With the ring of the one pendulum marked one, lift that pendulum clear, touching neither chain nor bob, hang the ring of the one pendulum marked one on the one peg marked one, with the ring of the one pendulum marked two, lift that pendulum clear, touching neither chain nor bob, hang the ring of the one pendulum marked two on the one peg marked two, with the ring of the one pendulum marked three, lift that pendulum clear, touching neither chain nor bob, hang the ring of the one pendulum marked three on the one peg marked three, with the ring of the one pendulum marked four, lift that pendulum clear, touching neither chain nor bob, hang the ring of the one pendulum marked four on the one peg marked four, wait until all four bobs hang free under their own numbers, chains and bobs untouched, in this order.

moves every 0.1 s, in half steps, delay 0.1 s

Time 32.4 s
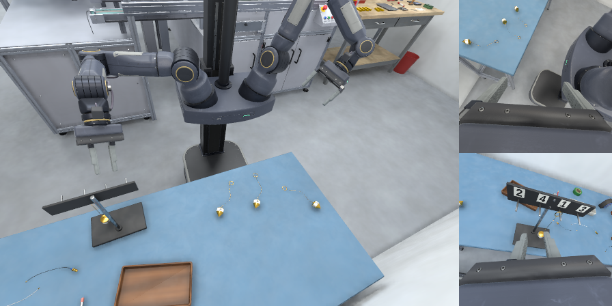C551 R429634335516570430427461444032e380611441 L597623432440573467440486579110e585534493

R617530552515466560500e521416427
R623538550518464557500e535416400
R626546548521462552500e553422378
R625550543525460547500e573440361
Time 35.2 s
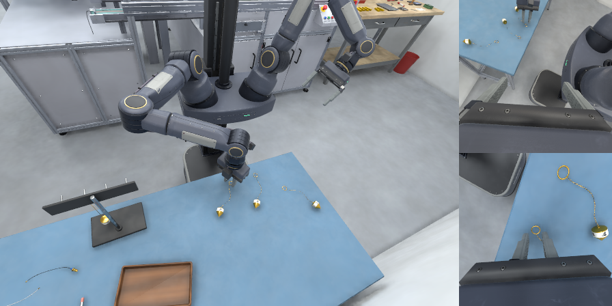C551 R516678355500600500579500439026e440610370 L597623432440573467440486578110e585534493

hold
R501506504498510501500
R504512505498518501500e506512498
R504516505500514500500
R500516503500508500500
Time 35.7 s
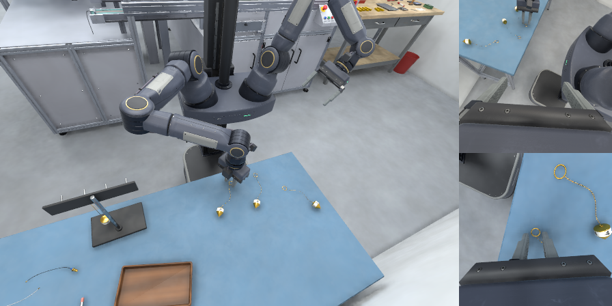C551 R517680356500600500574500432026e441612370 L597623432440573467440486578110e585534494

R498512501
R500506503
hold
hold
hold
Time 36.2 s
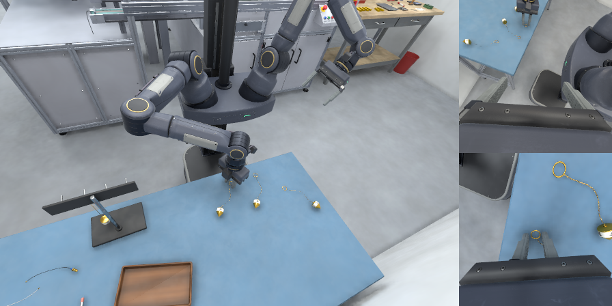C551 R517682356499600500573500431025e441613370 L597623432440573467440486579110e585534494

R500502503500500500485
hold
hold
hold
hold
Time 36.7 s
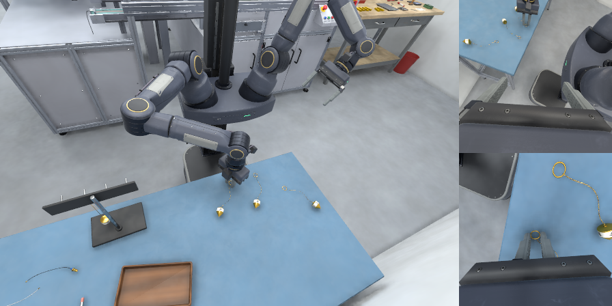C551 R517682356499600499573500431019e441613370 L597623432440573467440486578110e585534494

hold
R498502501491500508500
R500502503479500519500
R500502503460500540500e581468483
R501500504443500556500
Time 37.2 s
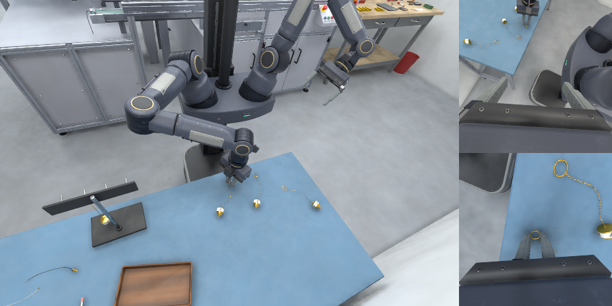C551 R517681356485598484572500431019e449608368 L597623432440573467440486578110e585534494

R501500504440498559500
R502500506449498549500e643472505
R501500504470500530500e598474510
R500498503486502508500e539474507
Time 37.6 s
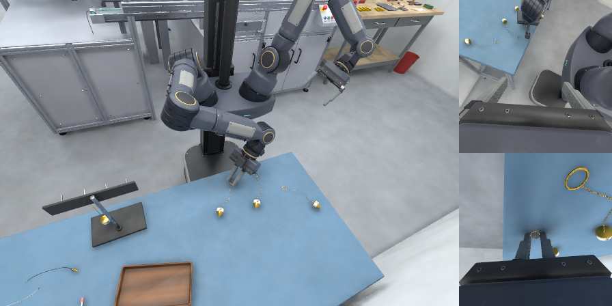C551 R518680357454575452573500431019e476601368 L598623432440573467440486579110e585534493

R497490500493504488500e497468505
R495480497491508476500e475464504
R494472492487516462500e442468501
R490468485487524449500e416476501
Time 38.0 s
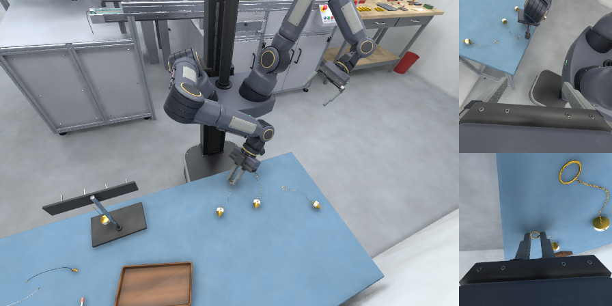C551 R517677356463578449567484427019e471594369 L598623432440573467440486579110e585534494

R485470479489530445500e403482504
R486472473493532444500e402488510
R484470467493536444500e403494514
R483470463494538448500
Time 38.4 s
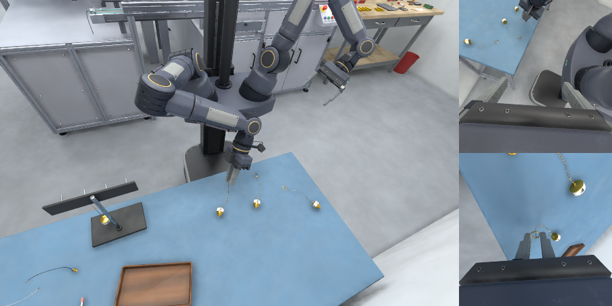C551 R515671351483585451540460418019e456592369 L597623432440573467440486579110e585534493

R483470460494542451500
R484472459495544453500
R483472457497548451500
R482472458499550452500e438518519
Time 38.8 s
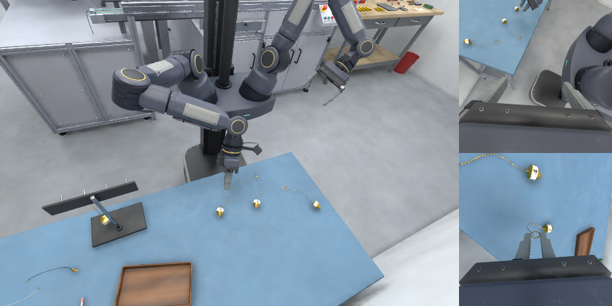C551 R511665341500587451490451413019e436592374 L597623432440573467440486578110e585534493

R483470460502552452500e447524517
R484472461504552453500e454522516
R487470462501554450500e457524517
R488472466496556447500e455528518
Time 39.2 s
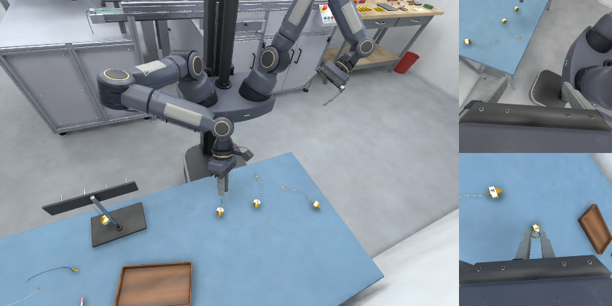C551 R508659333510586451448463423019e428595377 L597623432440573467440486578110e585534493

R490472469491554441500e451536522
R493470475484548439500e452548523
R496470483479536445500e455556524
R498470488476524455500
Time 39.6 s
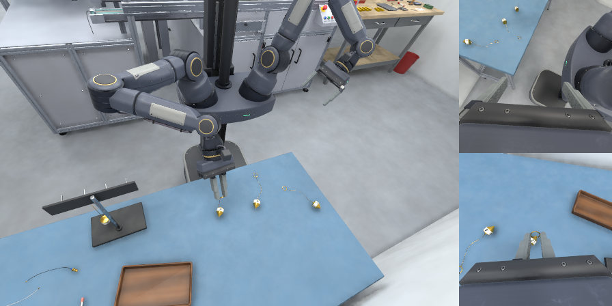C551 R507653326526572436412491454019e415606382 L597623432440573467440486579110e585534493

R498470494476514468500
R499468498479504484500
R500468500487500493500
R500468500
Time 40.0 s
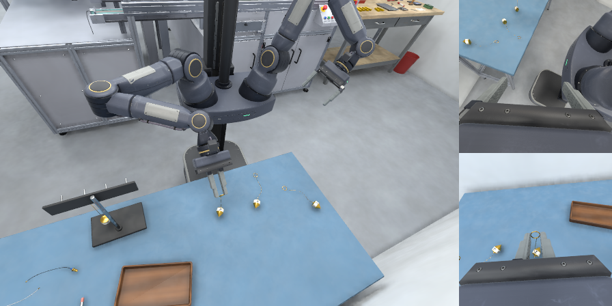C551 R506646325533558426409500459019e411611386 L597623432440573467440486578110e585534493

R498466501
R500466503
R497462503
R491460505e492478509
